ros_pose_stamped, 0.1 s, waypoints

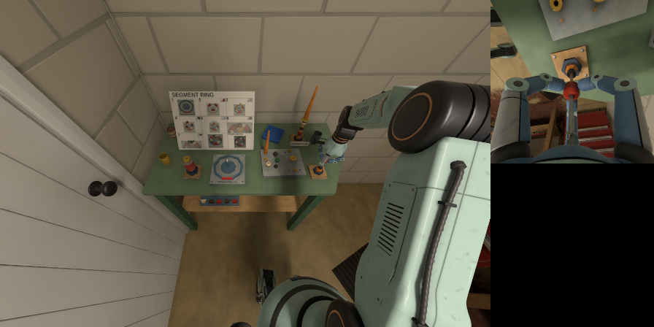R 548 -61 97, 1 0 -100, 84 -54 0, 23, tips 0 -20 132, 17 8 132, -18 10 132. Base. Camera 43 223 713, 57 10 -82, 18 -98 0
pose: {position: {x: 0.5482, y: -0.0607, z: 0.0968}, orientation: {x: -0.877, y: -0.480, z: -0.004, w: 0.001}}
gripper: {position: 0.0234}
thumb: {thumb_x: 0.0000, thumb_y: -0.0203, thumb_z: 0.1319}
index: {index_x: 0.0168, index_y: 0.0084, index_z: 0.1323}
middle: {middle_x: -0.0176, middle_y: 0.0096, middle_z: 0.1316}
base: {forward: 0.0000, left: 0.0000, turn_left: 0.000}

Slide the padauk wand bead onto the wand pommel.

pose: {position: {x: 0.5483, y: -0.0608, z: 0.0970}, orientation: {x: -0.877, y: -0.480, z: 0.000, w: 0.002}}
gripper: {position: 0.0245}
thumb: {thumb_x: 0.0000, thumb_y: -0.0209, thumb_z: 0.1317}
index: {index_x: 0.0172, index_y: 0.0083, index_z: 0.1321}
middle: {middle_x: -0.0181, middle_y: 0.0100, middle_z: 0.1315}
base: {forward: -0.0004, left: -0.0001, turn_left: 0.000}
